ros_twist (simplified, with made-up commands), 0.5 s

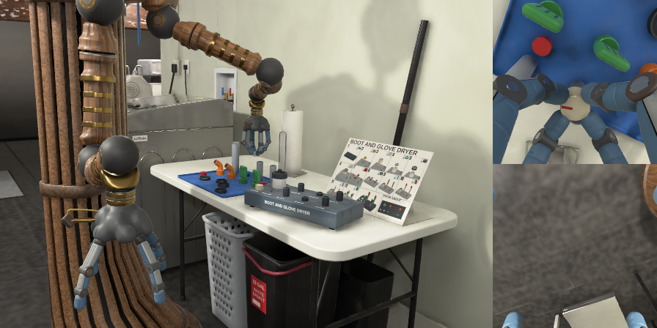R 301 -600 92, 0 0 -100, 42 91 0, 195, tips 0 -110 179, 109 0 179, 0 109 179, -109 0 179. L 385 681 165, 0 1 -100, -87 -49 -1, 25, tips 0 22 176, 22 0 176, 0 -22 176, -22 0 176. Base. Camera 720 -1440 547, -17 96 -20, 98 18 2

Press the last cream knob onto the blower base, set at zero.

right_twist: {linear: {x: 0.000, y: -0.001, z: 0.000}, angular: {x: 0.00, y: 0.00, z: 0.00}}
right_gripper: {position: 0.195}
right_thumb: {thumb_x: 0.000, thumb_y: 0.000, thumb_z: 0.000}
right_index: {index_x: 0.000, index_y: 0.000, index_z: 0.000}
right_middle: {middle_x: 0.000, middle_y: 0.000, middle_z: 0.000}
right_ring: {ring_x: 0.000, ring_y: 0.000, ring_z: 0.000}
left_twist: {linear: {x: 0.058, y: -0.178, z: 0.016}, angular: {x: -0.01, y: -0.01, z: 0.72}}
left_gripper: {position: 0.010}
left_thumb: {thumb_x: 0.000, thumb_y: 0.000, thumb_z: 0.000}
left_index: {index_x: 0.000, index_y: 0.000, index_z: 0.000}
left_middle: {middle_x: 0.000, middle_y: 0.000, middle_z: 0.000}
left_ring: {ring_x: 0.000, ring_y: 0.000, ring_z: 0.000}
cmd_vel: {linear: {x: 0.000, y: 0.000}, angular: {z: 0.000}}
